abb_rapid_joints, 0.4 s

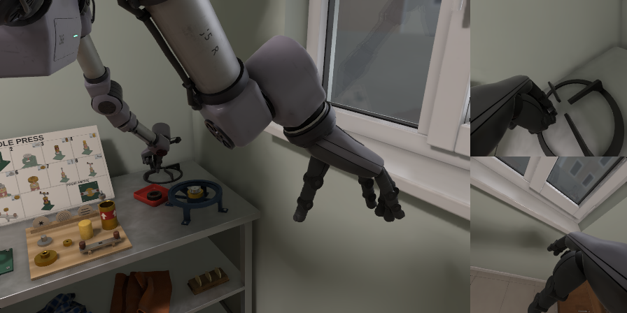R joints -46 118 119 14 -26 106, 487 -386 412, 0 0 -100, 100 0 0, 96, tips 15 -12 123, 26 105 124, 5 106 125, -16 106 122, -40 102 103. L joints 2 31 34 -4 -51 115, 201 691 39, 0 0 -100, 46 -89 0, 0, tips 14 -39 124, 21 -54 126, 5 -54 125, -11 -40 59, -27 -38 54. Torso joints 722. Base. Camera 253 -793 674, 19 91 -37, 98 -21 -1
T_ROB_R: MoveAbsJ [-46.1,118.3,118.8,13.9,-26.2,106.0], vmax, fine, tool0;
T_ROB_R: g_MoveTo 96.0;
T_ROB_R: Set_thumb [15.0,-12.1,123.1];
T_ROB_R: Set_index [25.9,105.4,124.4];
T_ROB_R: Set_middle [5.0,106.3,125.3];
T_ROB_R: Set_ring [-16.1,106.2,121.7];
T_ROB_R: Set_little [-39.7,102.0,103.2];
T_ROB_L: MoveAbsJ [2.0,30.8,33.5,-3.9,-51.3,114.5], vmax, fine, tool0;
T_ROB_L: g_MoveTo 0.0;
T_ROB_L: Set_thumb [14.3,-39.3,123.7];
T_ROB_L: Set_index [21.0,-53.8,125.7];
T_ROB_L: Set_middle [5.0,-53.7,125.0];
T_ROB_L: Set_ring [-11.5,-40.4,59.1];
T_ROB_L: Set_little [-27.2,-37.8,54.0];
Set_torso [722.3];
Set_base [0.0,0.0,0.0];

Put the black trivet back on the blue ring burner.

T_ROB_R: MoveAbsJ [-46.2,118.4,118.8,13.6,-26.2,106.4], vmax, fine, tool0;
T_ROB_L: MoveAbsJ [-9.7,36.1,56.4,3.9,-64.3,115.5], vmax, fine, tool0;
T_ROB_L: Set_thumb [20.8,-78.2,100.9];
T_ROB_L: Set_index [19.0,-31.0,114.5];
T_ROB_L: Set_middle [5.0,-34.0,113.1];
T_ROB_L: Set_ring [-11.5,-41.8,56.6];
T_ROB_L: Set_little [-27.3,-39.2,51.8];
Set_base [0.1,-0.1,0.0];
